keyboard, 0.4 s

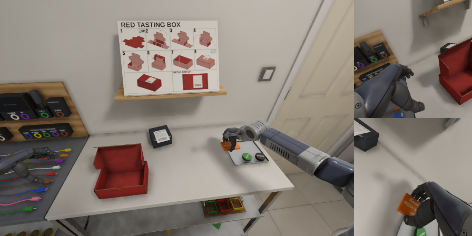R 274 558 533, 0 100 4, -16 -4 99, 50, tips 15 12 125, 21 77 125, 4 77 125, -13 77 122, -27 73 110. L -485 459 320, 34 92 21, 5 20 -98, 80, tips 15 0 125, 21 -94 125, 4 -94 125, -13 -94 122, -27 -94 107. Base. Head -7 36. Camera 1476, 0 58 81, 100 0 0

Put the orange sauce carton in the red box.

R> a85 r10 s48 e1 x15 L> x1
